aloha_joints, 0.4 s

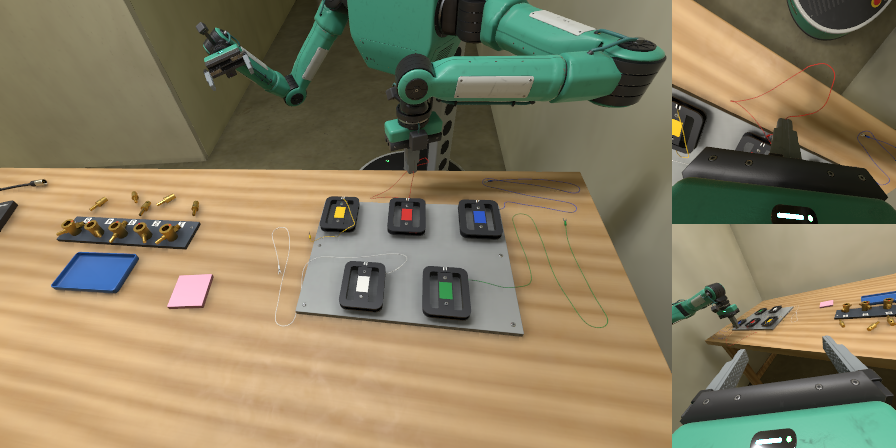R joints 26 27 8 114 -86 79 -26, 574 -229 185, 39 91 -16, 90 -41 -14, 110. L joints 85 70 -80 119 -89 95 104, 488 354 73, 0 0 -100, -82 57 0, 0. Torso joints 497. Camera 1005 723 586, -40 -55 -74, -71 70 -13
[1.490, 1.214, -1.403, 2.069, -1.556, 1.666, 1.820, 0.00, 0.447, 0.465, 0.147, 1.988, -1.508, 1.386, -0.460, 1.00, 0.497]

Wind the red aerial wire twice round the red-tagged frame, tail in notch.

[1.501, 1.068, -1.410, 2.006, -1.563, 1.678, 1.268, 0.00, 0.442, 0.463, 0.148, 1.988, -1.508, 1.386, -0.464, 1.00, 0.499]
